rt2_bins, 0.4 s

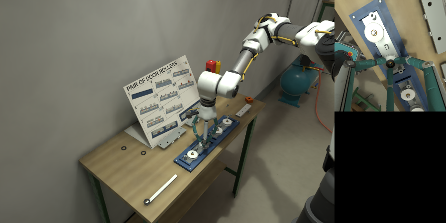R 352 -350 46, 0 0 -100, -10 -100 0, 22, tips 0 -17 199, 15 9 199, -14 8 199. Base. Camera 480 452 801, 3 -80 -60, -100 -3 -1

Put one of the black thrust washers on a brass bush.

0 131 130 128 128 128 128 222 128 128 128 128 128 128 128 128 128 128 128 128
